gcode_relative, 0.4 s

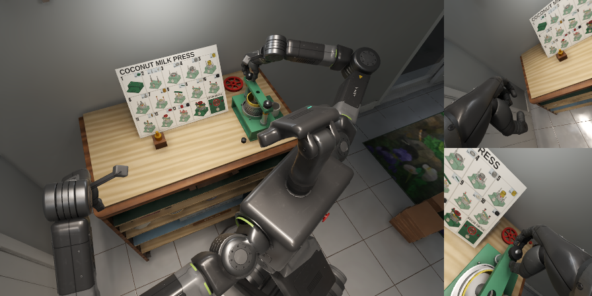R 456 -370 210, 0 -1 -100, 95 -31 0, 35, tips 14 22 124, 24 71 126, 7 72 126, -10 43 58, -22 41 53. L 372 368 321, -1 0 -100, -98 18 1, 21, tips 17 -22 107, 17 -72 108, 6 -43 74, -10 -40 66, -22 -39 60. Base. Camera -56 354 977, 37 -41 -83, -73 -69 1

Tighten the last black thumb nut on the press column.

T1 G91 G1 X0.1 Y-1.1 Z0.0 A-0.4 B0.2 C40.7 S35.4
T1 M100 (ring) 0.1 -2.6 4.4
T1 M100 (little) 0.8 -2.1 2.1
T2 G91 G1 X-0.1 Y-0.4 Z0.2 A0.0 B0.0 C0.0 S20.7
